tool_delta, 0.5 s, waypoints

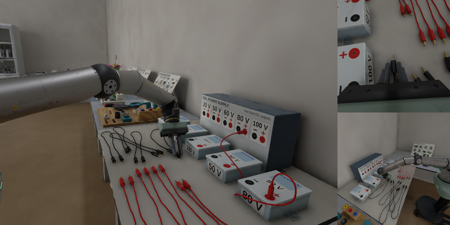R 46 357 747, 18 81 -56, -95 0 -31, 17. Base. Camera 375, 1 25 97, 100 -3 0

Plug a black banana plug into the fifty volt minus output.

R503500495500500500483 B500500500
